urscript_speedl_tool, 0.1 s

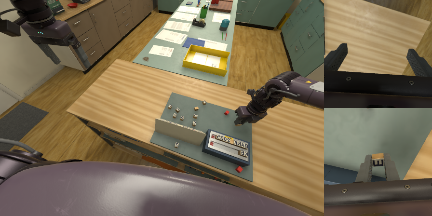R 409 578 295, 0 100 1, 100 0 0, 21. L -320 266 373, 0 100 0, -98 0 19, 110. Base. Camera 663, 0 83 55, 100 0 0

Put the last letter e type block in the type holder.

speedl(in_tool([-0.182, -0.125, -0.102, 0.00, -0.01, -1.65]), a=5) # right
rq_move(228) # right
speedl(in_tool([0.000, 0.000, 0.000, 0.00, 0.00, 0.00]), a=5) # left
rq_move(0) # left
set_base([0.000, 0.000, 0.00])
